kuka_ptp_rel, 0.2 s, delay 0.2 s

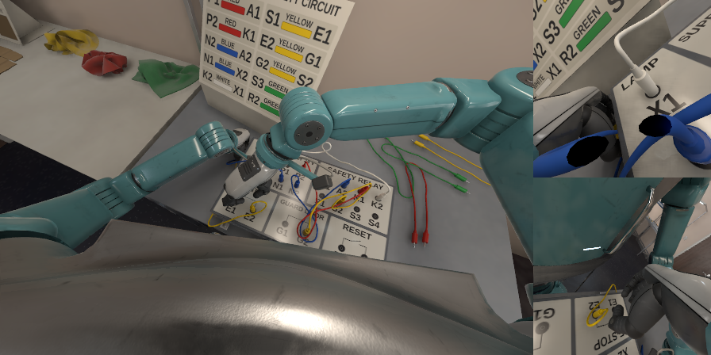R joints 88 16 -94 119 92 -53 -21, 254 68 968, 0 1 -100, -49 87 1, 10, tips 17 30 107, 18 65 108, 7 44 74. L joints 32 32 -50 112 13 -76 48, 468 140 822, -1 0 -100, -99 12 1, 9, tips 18 -29 107, 18 -64 107, 7 -44 74. Torso joints 321. Base. Camera 125 9 1355, 44 6 -90, 14 -99 0

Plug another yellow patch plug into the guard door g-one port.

R: PTP_REL {A1 0.02, A2 -0.09, A3 0.00, A4 -0.04, A5 -0.02, A6 -0.01, A7 0.06}
R: GRIP(9.2)
L: PTP_REL {A1 -0.67, A2 1.06, A3 0.55, A4 0.35, A5 -0.10, A6 0.89, A7 0.21}
L: GRIP(9.6)
